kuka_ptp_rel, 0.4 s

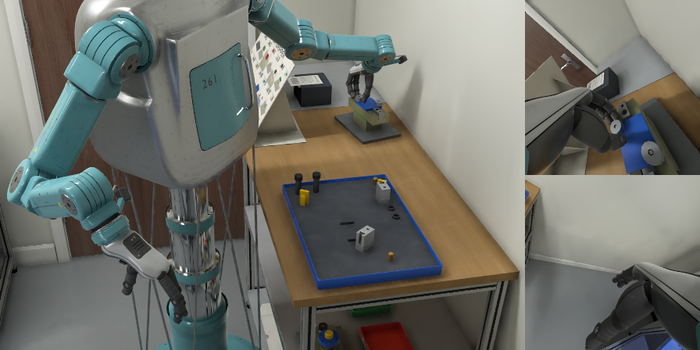R joints -22 29 46 124 53 -83 -15, 287 -482 1093, 0 0 -100, 100 0 0, 96, tips 15 -12 123, 21 106 124, 4 106 125. L joints 4 47 29 49 3 -92 108, 146 741 958, 0 0 -100, 90 -44 0, 28, tips 15 -25 124, 24 -68 125, 7 -68 125. Torso joints 514. Base. Camera 910 -1150 1888, -44 73 -52, 86 51 -1

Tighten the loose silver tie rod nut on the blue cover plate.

L: PTP_REL {A1 -0.90, A2 -0.19, A3 -0.27, A4 1.19, A5 -0.14, A6 -0.08, A7 -0.71}
L: GRIP(19.0)
L: SET_thumb({thumb_x 0.1, thumb_y -5.0, thumb_z 0.0})
L: SET_index({index_x -1.0, index_y 3.4, index_z 0.1})
L: SET_middle({middle_x 0.0, middle_y 4.6, middle_z 0.1})
